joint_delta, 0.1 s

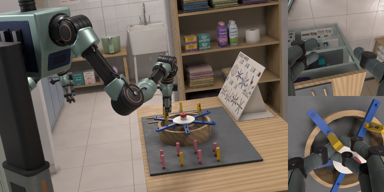R joints 1 34 107 45 -96 -24, 445 -336 170, 12 20 -97, 80 56 21, 0, tips 0 -8 143, 12 11 147, -12 -4 141. L joints -7 14 123 14 -101 -137, 417 278 175, 25 0 -97, 79 58 20, 54, tips 0 36 145, 12 -35 147, -12 -35 146. Torso joints 937. Base. Camera -915 -1379 789, 72 62 -30, 62 -78 -12

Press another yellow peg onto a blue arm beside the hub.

R500500500501500499500t500525484i500472484m500488493 L501499499499500499501t500500500i500500500m500500500 B500500500
